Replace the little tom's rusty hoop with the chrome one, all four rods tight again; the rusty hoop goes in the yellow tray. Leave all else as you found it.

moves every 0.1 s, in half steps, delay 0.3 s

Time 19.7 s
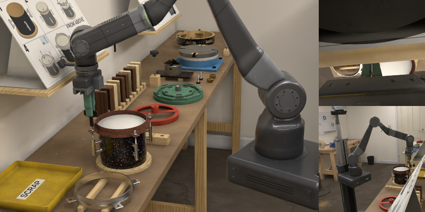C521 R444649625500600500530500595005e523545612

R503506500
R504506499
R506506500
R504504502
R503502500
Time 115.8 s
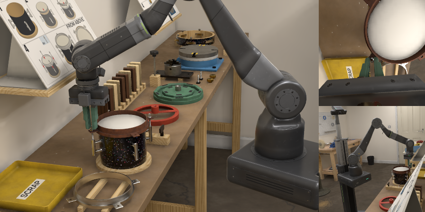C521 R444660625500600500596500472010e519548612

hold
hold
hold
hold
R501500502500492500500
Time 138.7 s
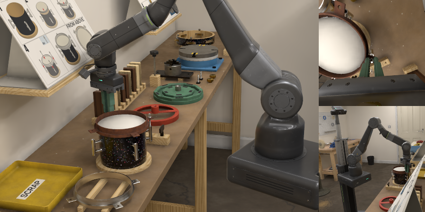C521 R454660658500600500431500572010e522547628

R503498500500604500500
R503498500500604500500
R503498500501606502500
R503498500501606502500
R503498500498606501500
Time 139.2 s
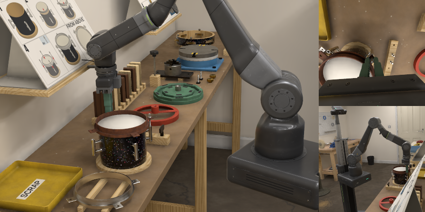C521 R454660658500600500522500598010e522547628

R501500502498606501500
R503500500500606500500
R502498499500606500500
R502498499500598500500
R503498500500562500500
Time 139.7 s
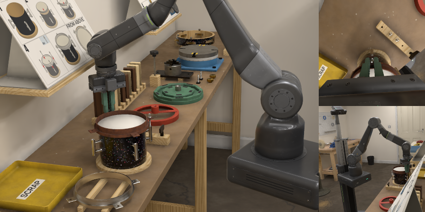C521 R454661659500600500593500536010e522547628

hold
hold
R503498500500500500490
hold
hold
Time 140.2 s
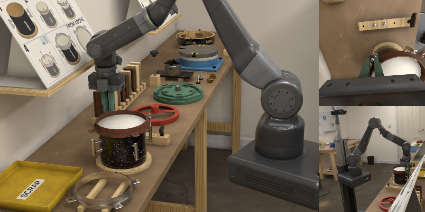C521 R454661658500600500595500470010e522547628

hold
hold
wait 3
R503498500500456500500
R503498500500412500500
R503498500498396501500
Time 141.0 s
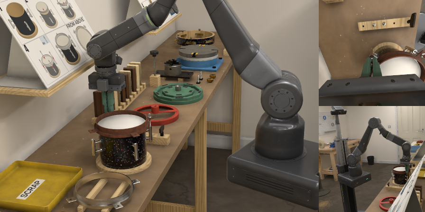C521 R454661658500600500595500470004e522547628

R503498500498396501500
R503498500500394500500
R503498500500394500500
R503498500500394500500
R503498500500394500500
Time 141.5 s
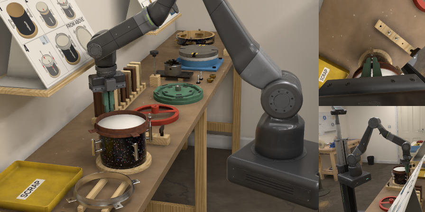C521 R454660658500600500588500548004e522547628

R503498500500394500500
R503498500500394500500
R503498500500394500500
R503498500500394500500
R503498500500396500500
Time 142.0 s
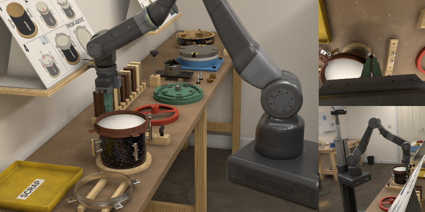C521 R454660658500600500508500600004e522547628

R503498500500396500500
R503498500500394500500
R503498500500400500510
R503498500500438500506
R503498500500478500500
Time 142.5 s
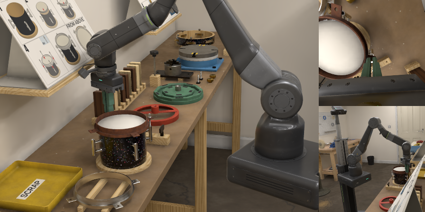C521 R454660658500600500422500563004e522547628

hold
hold
hold
R502498499498508501500
R502498499498544501500
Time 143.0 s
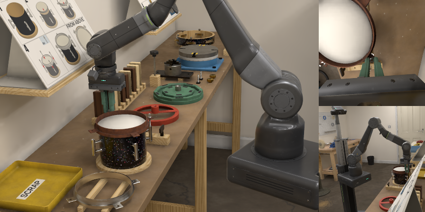C521 R454660658501600500404501529010e522547628

R503498500500582500500
R503498500500602500500
R503500500500606500500
R503498500500606500500
R503498500500604500500
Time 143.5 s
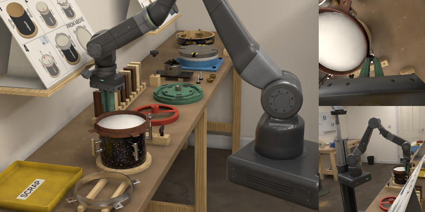C521 R454660658500600500424500565010e522547628

R503498500500604500500
R503498500500606500500
R503498500500606500500
R503498500500606500500
R503500500500606500500
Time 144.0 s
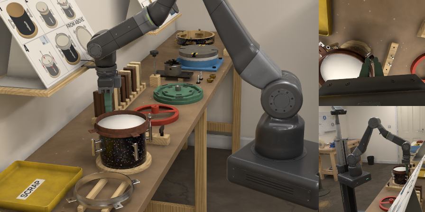C521 R454660658500600500512500599010e523547628

R503500500500606500500
R503498500500606500500
R502498499500606500500
R502498499500606500500
R503498500500598500500
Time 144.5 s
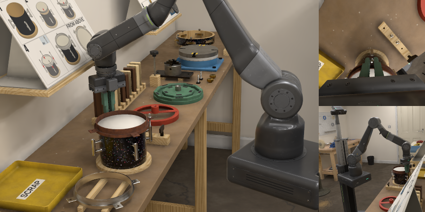C521 R454661658500600500589500545010e522547628

R503498500501562502500
hold
R503498500
R501498502498500501490
hold
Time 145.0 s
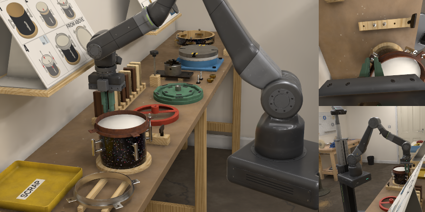C521 R454660658500600501595500470010e522547628

hold
hold
hold
hold
R503498500500492500500
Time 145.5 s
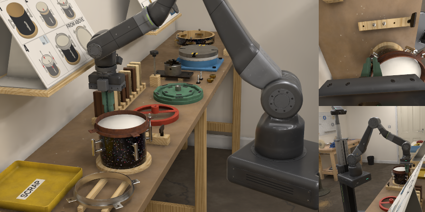C521 R454660658500600500595500470005e522547628

R503498500500456500500
R503498500500418500500
R503498500500398500500
R503498500500394500500
R503498500500394500500
R503498500500394500500
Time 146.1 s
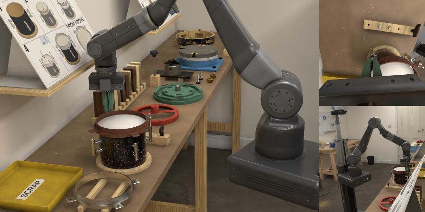C521 R454660658500600500600500501004e522547628

R503498500500394500500
R503498500500396500500
R503498500500396500500
R503498500500394500500
R503498500500394500500
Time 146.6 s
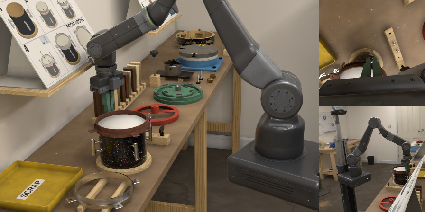C521 R454660658500600500554500584004e522547628

R503498500500394500500
R503498500500394500500
R503498500500394500500
R503498500500394500500
R503498500500402500510
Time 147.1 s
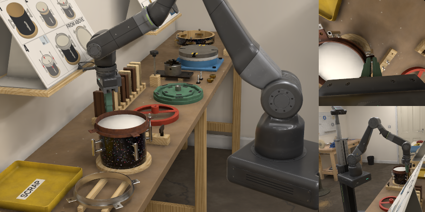C521 R454660658500600500461500592004e522547628

R503498500498438501506
hold
R503498500500496500500
hold
hold
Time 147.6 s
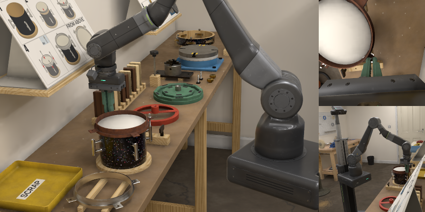C521 R454660658500600500405500531014e522547628

R503498500500508500500
R503498500500544500500
R500498500501584502500
R500500500501602502500
R503500500500606500500
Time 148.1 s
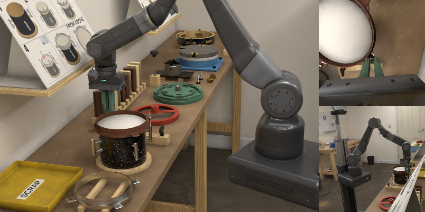C521 R454660658501600500405501531010e522547628

R504498499500606500500
R503498500500606500500
R503498500500606500500
R503498500498606501500
R503498500498604501500
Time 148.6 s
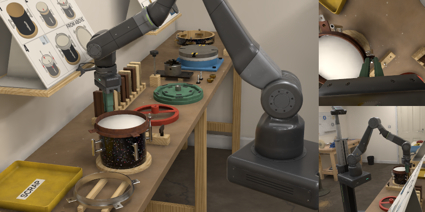C521 R454660658500600500464500593010e522547628

R503498500500604500500
R503498500500606500500
R503498500500606500500
R503498500500606500500
R503498500500606500500
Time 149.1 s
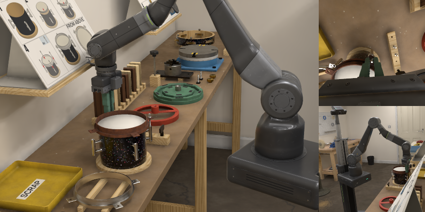C521 R454660658500600500557500582010e522547628

R503498500500606500500
R503498500500598500500
R503500500500562500500
hold
hold
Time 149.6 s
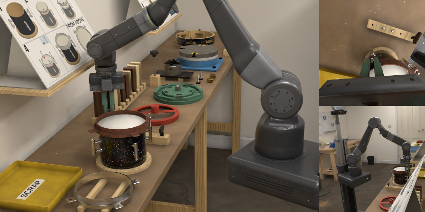C521 R454660658500600500600500498010e522547628

R502498499501500502490
hold
R503498500
hold
hold
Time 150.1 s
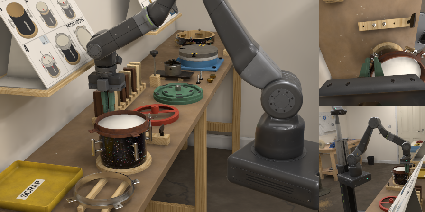C521 R454660658500600500595500470010e522547628

hold
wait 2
R501498502500456500500
R501498502500412500500
R501498502500396500500
R501498502500394500500
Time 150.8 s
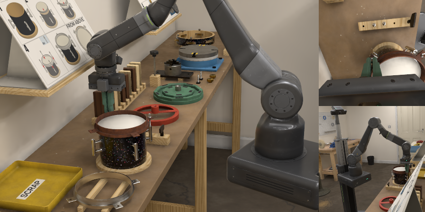C521 R454660658500600500595500470004e522547628

R501498502500392500500
R501498502498392501500
R501498502498394501500
R501498502500394500500
R501498502501394502500
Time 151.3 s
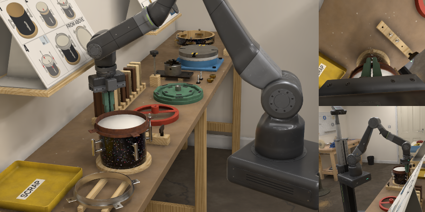C521 R454660658500600500583500556004e522547628

R500498500501392502500
R500498500500392500500
R500498500500394500500
R500498500501394502500
R500498500501392502500
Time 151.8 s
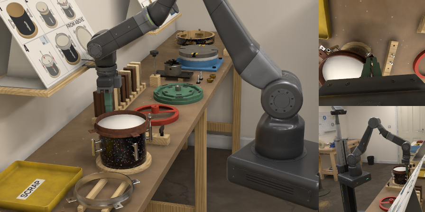C521 R454660658500600500499500600004e522547628

R502498499498392501500
R502498499498400501510
R502498499500438500506
R502498499501478502500
hold
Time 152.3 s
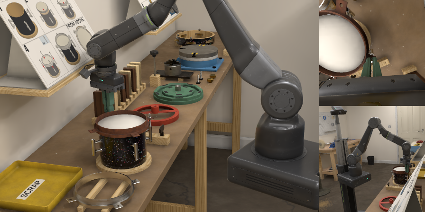C521 R454660659500600500416501555004e522547628

R503498500500508500500
R503498500500544500500
R503498500500582500500
R503498500500602500500
R503498500500606500500
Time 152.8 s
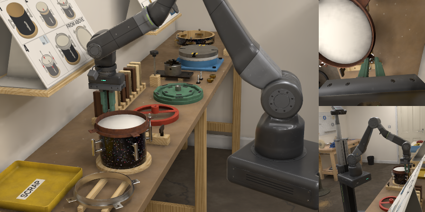C521 R454660658500600500405500531014e522547628

R503498500500606500500
R503498500498606501500
R503498500498606501500
R503498500500606500500
R503498500500604500500
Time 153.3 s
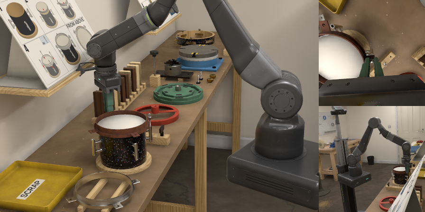C521 R454660658500600500464500593010e522547628

R502500499500604500500
R503500500500606500500
R503498500500606500500
R503498500500606500500
R503498500500606500500
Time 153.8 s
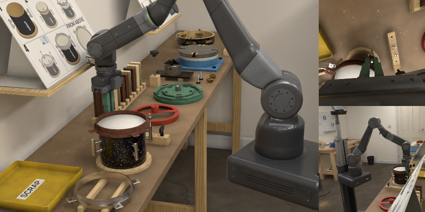C521 R454660658500600500557500582010e523547628

R503498500500606500500
R503498500500598500500
R503498500500562500500
hold
hold
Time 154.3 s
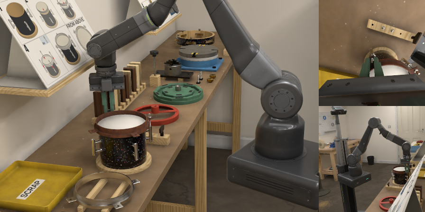C521 R454660658500600500600500498010e522547628

R502498499501500502490
hold
R503498500
hold
R501498502500492500500
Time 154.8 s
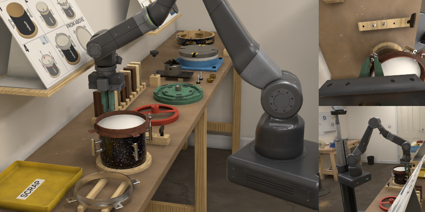C521 R454660658500600500595500470010e522547628

R501498502500456500500
R501498502500418500500
R501498502500398500500
R501498502500394500500
R501498502500392500500
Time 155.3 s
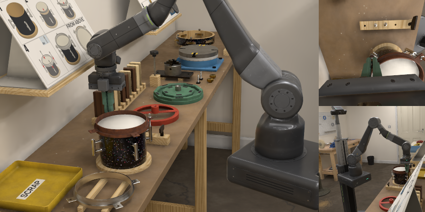C521 R454660658500600500599500483004e522547628

R501498502500392500500
R501498502498394501500
R501498502498394501500
R501498502500392500500
R500498500501392502500
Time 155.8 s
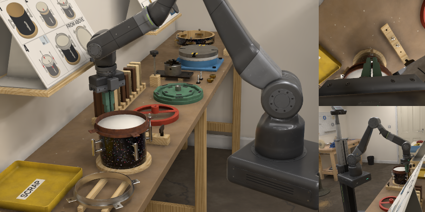C521 R454660658500600500570500571004e522547628

R500498500501392502500
R500498500500394500500
R500498500500394500500
R500498500501392502500
R502498499501392502500
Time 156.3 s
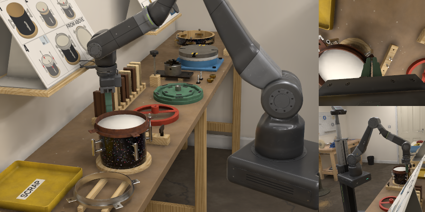C521 R454660658500600500480500598004e523547628

R502498499500400500510
R502498499498438501506
R502498499498478501500
hold
R502498499500500500500
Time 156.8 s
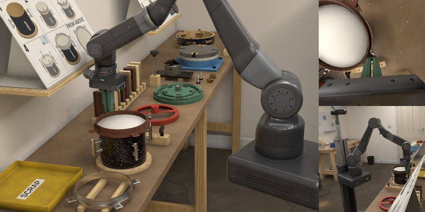C521 R454660659501600500408501539004e522547628

hold
R503500500500508500500
R503500500500544500500
R503498500500582500500
R503498500500602500500
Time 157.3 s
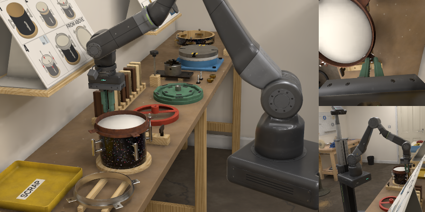C521 R454660658500600500404500530010e522547628

R503498500500606500500
R503498500500606500500
R503498500500606500500
R503498500500606500500
R503498500500604500500
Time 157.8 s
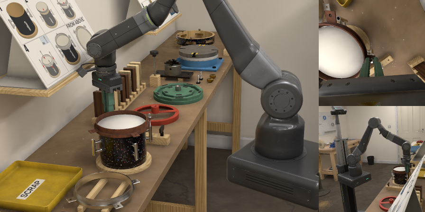C521 R454660658500600500447501584010e522547628

R503498500500604500500
R503498500500606500500
R503498500500606500500
R503498500500606500500
R503498500500606500500
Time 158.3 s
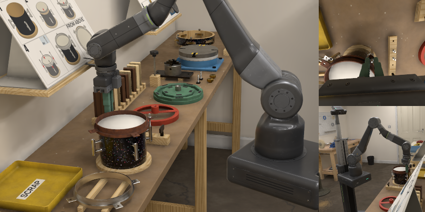C521 R454660658500600500540500592010e523547628

R503500500500606500500
R503500500500606500500
R503498500500598500500
R502498499501562502500
hold
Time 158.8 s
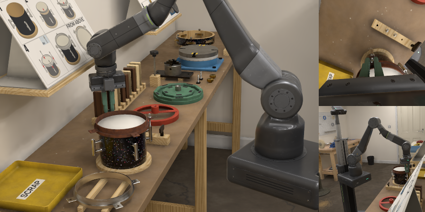C521 R454660658500600500599500517010e522547628

R503498500
R503498500500500500490
R503498500
hold
hold
hold
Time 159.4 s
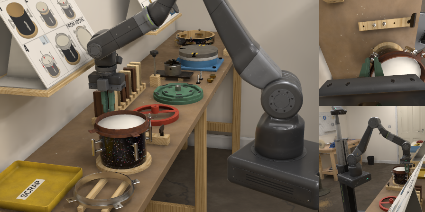C521 R454660658500600500595500470010e523546628

hold
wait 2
R501498502500456500500
R501498502500412500500
R501498502500396500500
R501498502500394500500
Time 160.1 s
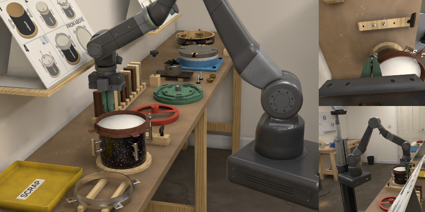C521 R454660658500600500596500474004e523547628

R501498502500394500500
R501498502500394500500
R501498502500394500500
R501498502500394500500
R501498502500394500500
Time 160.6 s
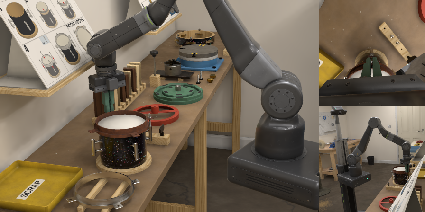C521 R454660658500600500577500564004e522547628

R500498500500392500500
R500498500498392501500
R500498500498394501500
R500498500501394502500
R502498499501394502500
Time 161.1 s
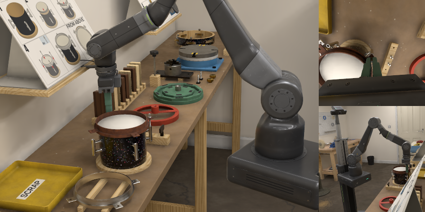C521 R454660658501600500489500599004e522547628

R502498499500394500500
R502498499498402501510
R502498499498438501506
R502498499501476502500
hold
